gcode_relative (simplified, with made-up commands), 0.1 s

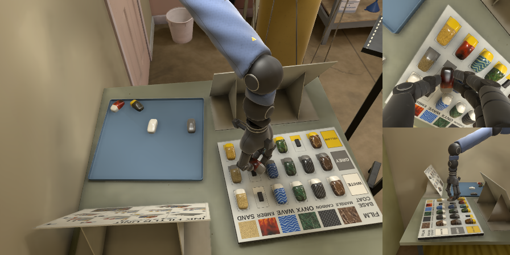R 871 -354 80, 4 7 -100, -64 77 3, 23, tips 0 -21 176, 15 24 177, -15 25 179. Base. Camera 1342 -519 886, -61 -4 -79, 2 100 -6

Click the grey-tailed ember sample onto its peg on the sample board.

G91 G1 X1.0 Y-0.2 Z-0.1 A0.0 B0.0 C7.2 S8.1
